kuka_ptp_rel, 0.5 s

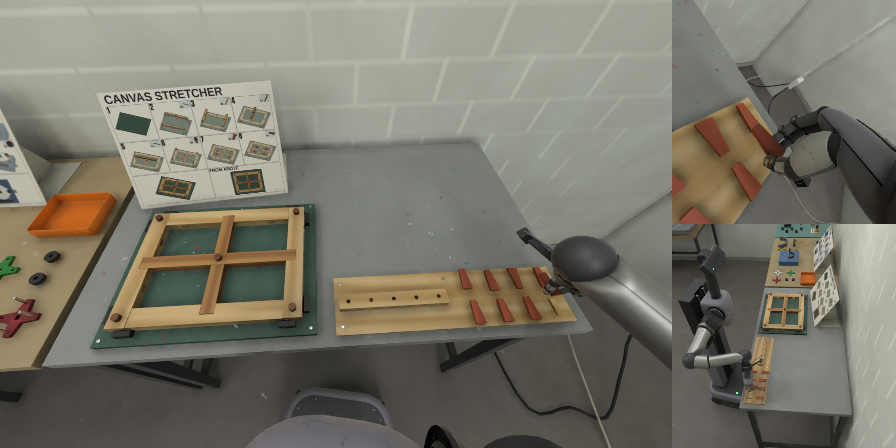R joints 129 95 44 123 -133 -93 99, 389 -412 70, -2 -1 -100, 34 -94 0, 16, tips 13 25 105, 20 54 105, 5 54 105, -8 36 47. Torso joints 775. Base. Head 7 53. Camera 123 6 581, 59 7 -80, 12 -99 0

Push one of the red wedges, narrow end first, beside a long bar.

PTP_REL {A1 -4.28, A2 -22.85, A3 -0.11, A4 2.20, A5 4.51, A6 15.11, A7 -6.31}
GRIP(1.4)
